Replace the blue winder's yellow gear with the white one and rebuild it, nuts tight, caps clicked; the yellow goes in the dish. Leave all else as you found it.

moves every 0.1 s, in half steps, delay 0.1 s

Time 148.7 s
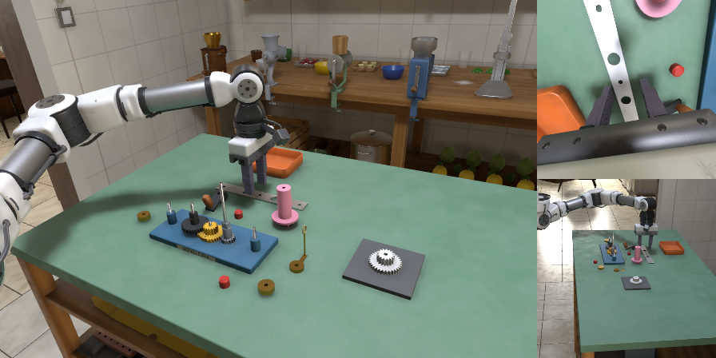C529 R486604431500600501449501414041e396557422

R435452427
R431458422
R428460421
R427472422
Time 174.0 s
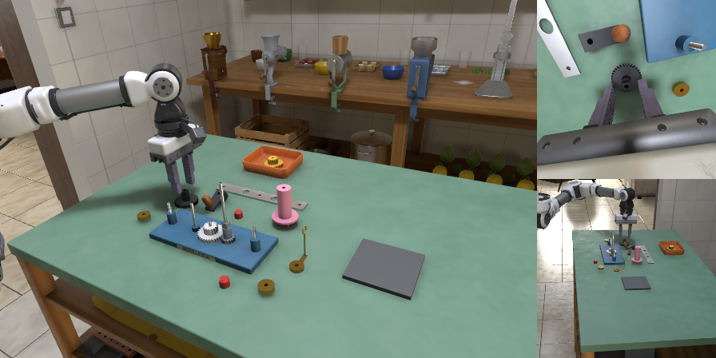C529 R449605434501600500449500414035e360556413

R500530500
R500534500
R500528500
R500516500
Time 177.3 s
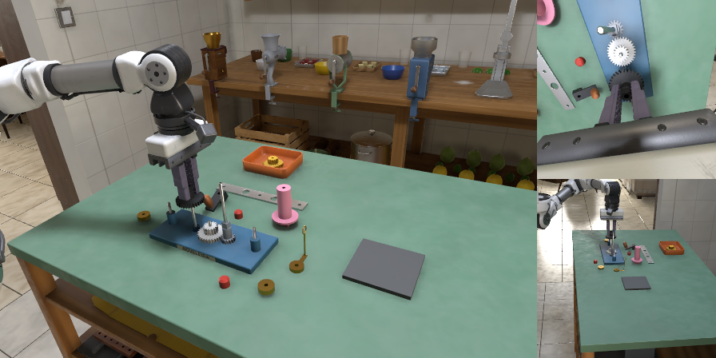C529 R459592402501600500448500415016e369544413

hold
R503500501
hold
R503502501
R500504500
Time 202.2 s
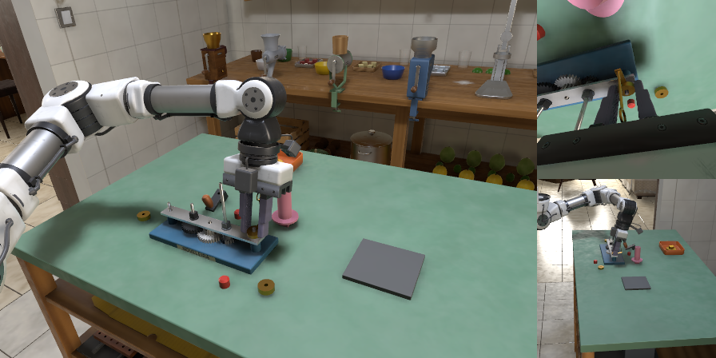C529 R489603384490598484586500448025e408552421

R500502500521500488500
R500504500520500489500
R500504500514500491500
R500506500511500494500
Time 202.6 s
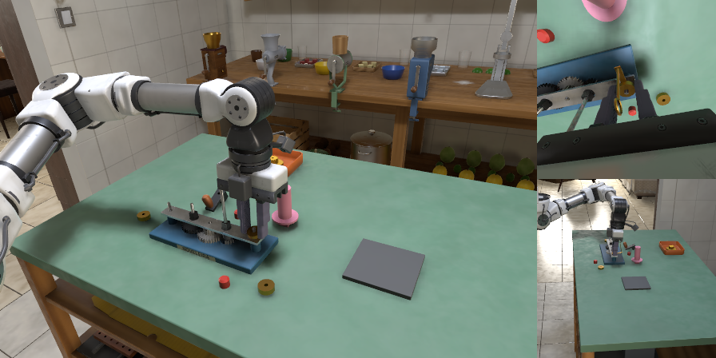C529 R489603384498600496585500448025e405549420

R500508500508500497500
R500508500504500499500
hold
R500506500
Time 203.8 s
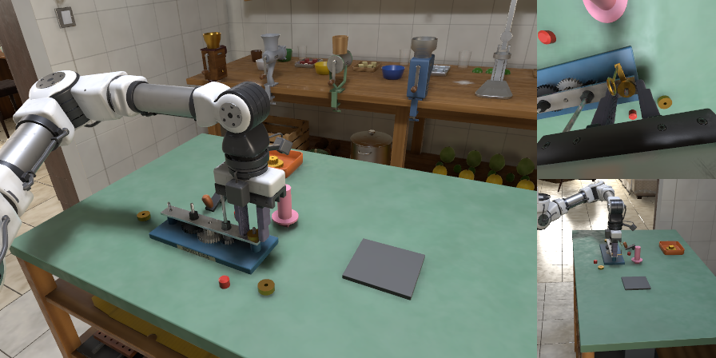C529 R489604384500600500585500448042e405548420

hold
R502484499
R501458497500498500500
R505454477500482500500
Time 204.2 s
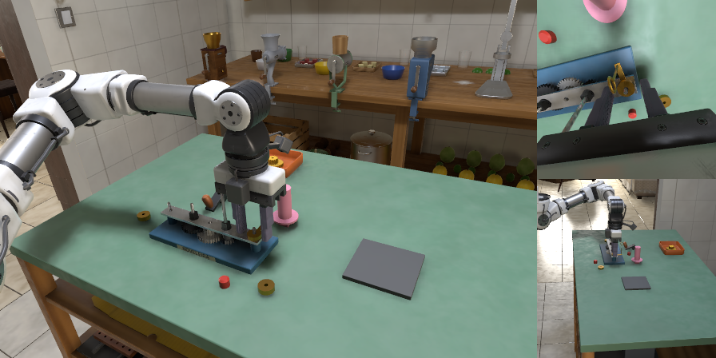C529 R489600384500600500586500449042e405546419

R511474441500456500500
R518504416500438500500e554486490
R519532409500432500500e566510494
R516548423500444500500e558514495
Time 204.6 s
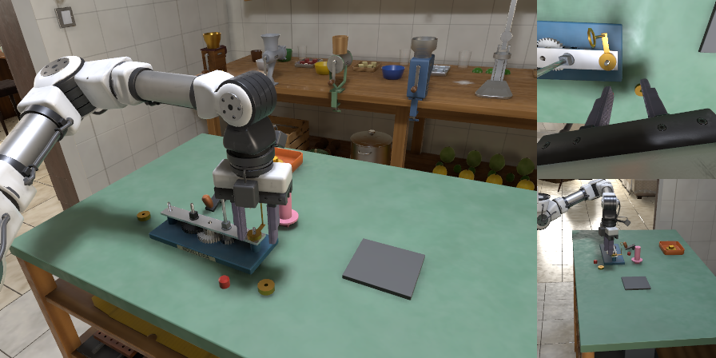C529 R492600368500600500599500485042e415543417

R508550451500464500500e539510495
R504538475499482498500
R501520491499492498500
R500504500500498500500
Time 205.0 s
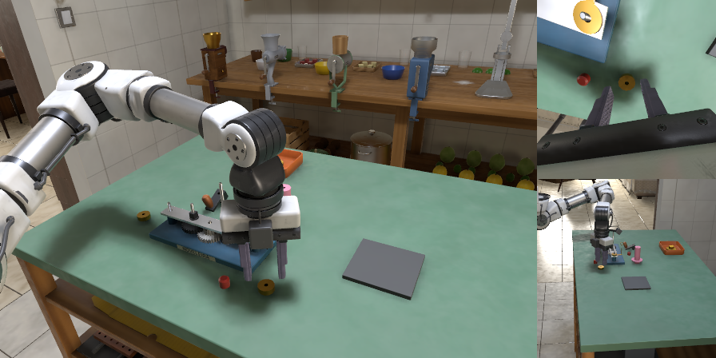C529 R493608361500600500600500503042e420544416

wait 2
R500500500
R500502500500500500496
R502514499
R502524499
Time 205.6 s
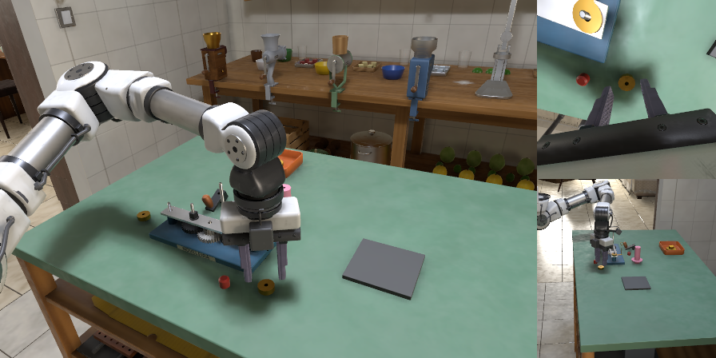C529 R493608362500600500600500503042e421545416

R500526500
R500522500
R500514500
hold
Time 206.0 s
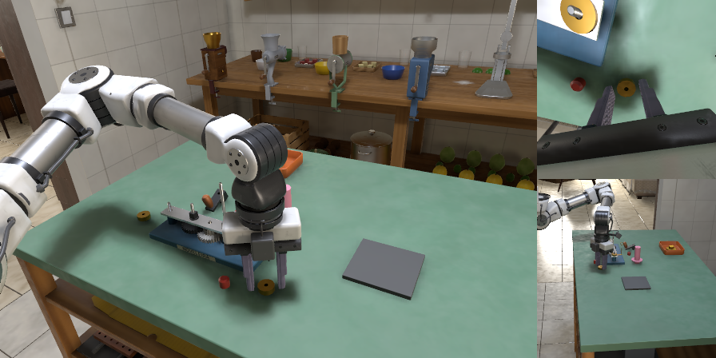C529 R493613362500600500600500503038e421546417

R500500500
hold
hold
hold
R500500500500500500462
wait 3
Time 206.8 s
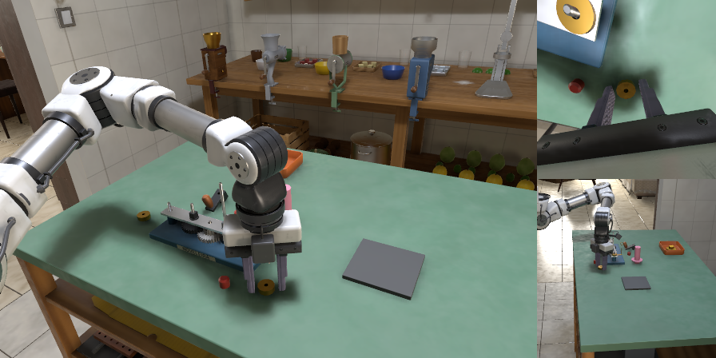C529 R493613362500600500600500503032e421546417

hold
hold
R499486504500498500500
R499464509500494500500
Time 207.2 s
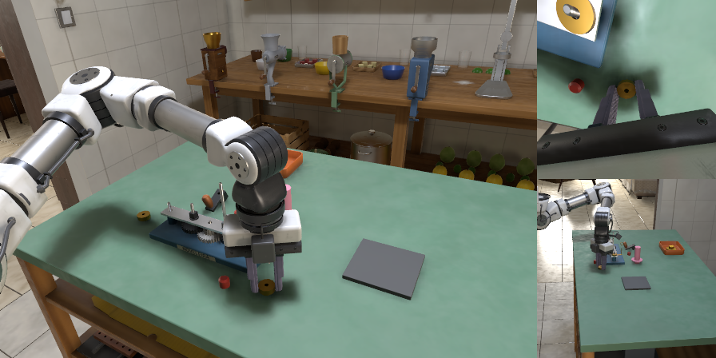C529 R493612362500600500600500503027e421546417

R496442525500482500500
R490430544500466500500
R487424560500456500500e453486504
R487424566500452500500e456504509
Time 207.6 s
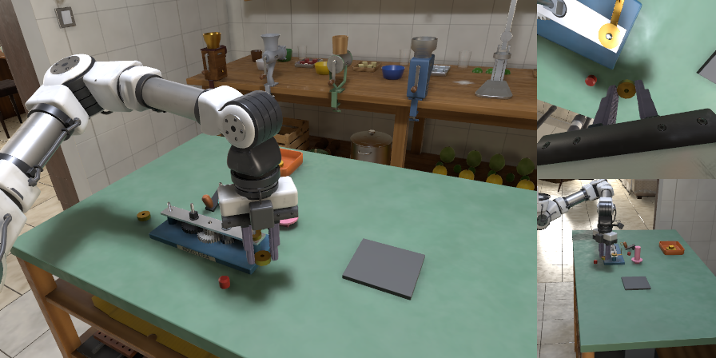C529 R491598370500600500597500525027e413541416

R487440566500452500500e457496504
R487464566500452500500e458488500
R488494553500462500500
R495526527500480500500
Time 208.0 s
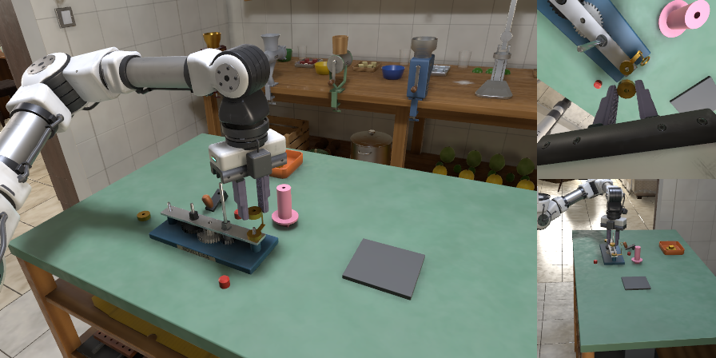C529 R489590383500600500584500555027e404540417

R500538506
R500526500
R499512498
R500508500
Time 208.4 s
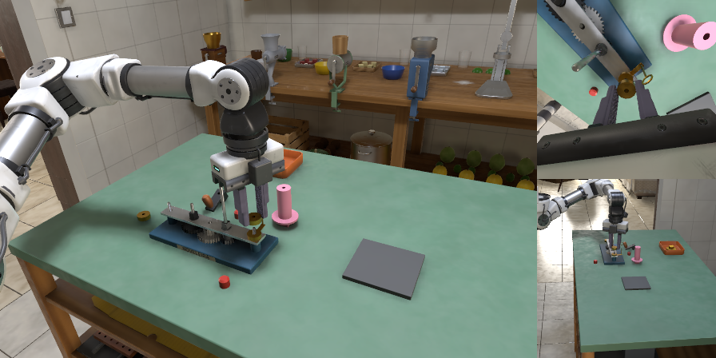C529 R489596384500600500582500557027e404542418

R500506500
R500504500
hold
hold
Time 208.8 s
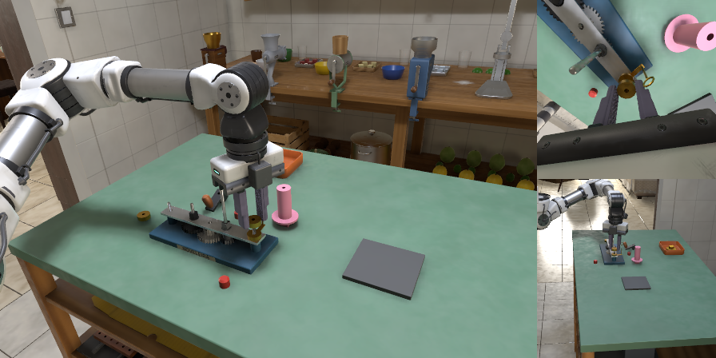C529 R489597384500600500582500557027e404542418

hold
R500500500500496500500
R500500500500492500500
R500502500
R500504500
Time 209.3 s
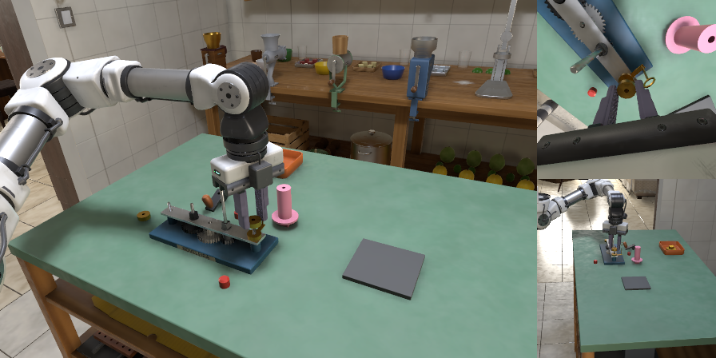C529 R489597384500600500580500560027e404542418

R500512500
R500520500
R500516500
hold
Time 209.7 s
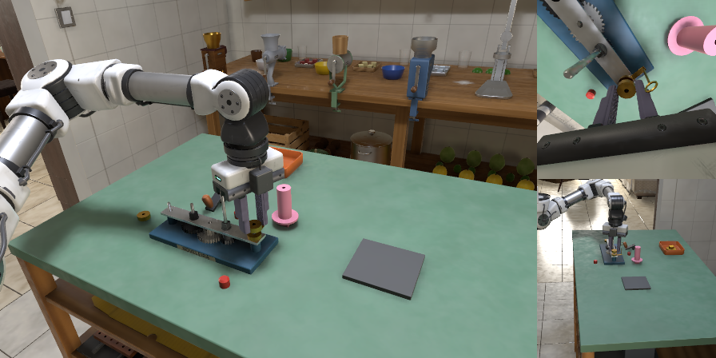C529 R489600384500600500580500560027e404543418

hold
R500502500500548500500
R500502500500594500500e506536511
R500502500500614500500
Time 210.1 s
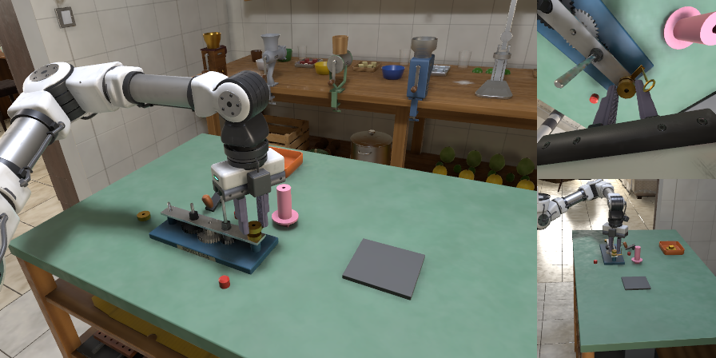C529 R489600384500600500595500531027e405546419

R500502500500616500500
R500502500501618502500e510538509
R500502500501618502500
R500502500501618502500e506520504
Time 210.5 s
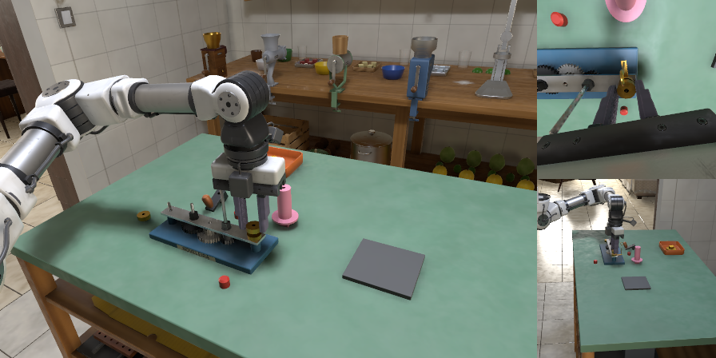C529 R489600384500600500586500448027e406554421

R498502501499616503500e500500500
R499502503499616503500
R499502503501610502500e503506501
R501502502500570500500
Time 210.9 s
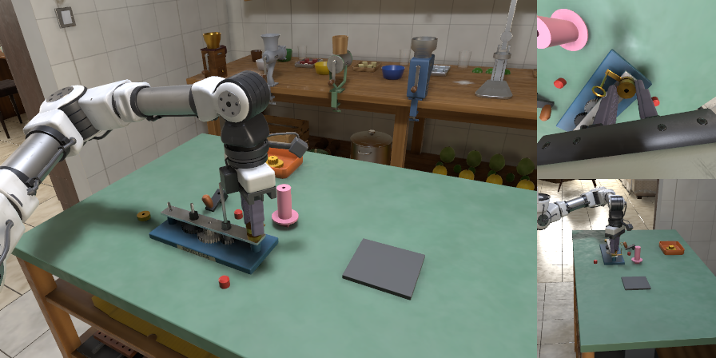C529 R489600384500600500519500402027e407556421

R501502502500526500500
hold
hold
R499502503500500500510
R499502503500500500508
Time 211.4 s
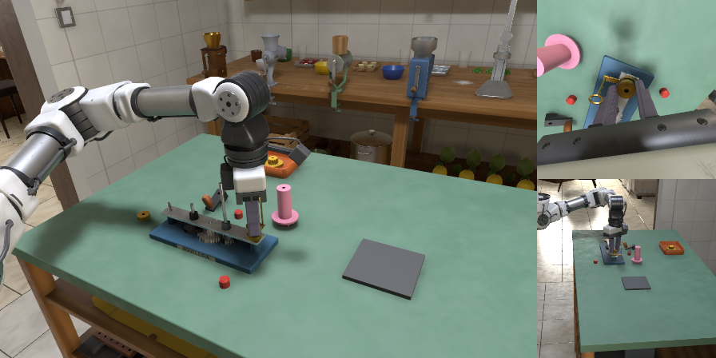C529 R489600384500600500507500400027e407556421

hold
hold
hold
R500500500500498500500
